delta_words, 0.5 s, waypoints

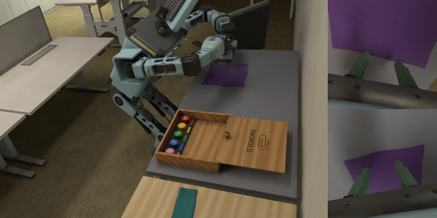R 237 919 1635, -1 100 0, -96 -1 30, 56. L 318 962 1891, 1 100 1, -95 1 30, 56. Base. Camera 1017, -8 57 82, 99 13 0

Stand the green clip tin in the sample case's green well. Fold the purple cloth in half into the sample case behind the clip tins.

R right 4 down 41 away 13 tipaway 0 L right 0 B500500500
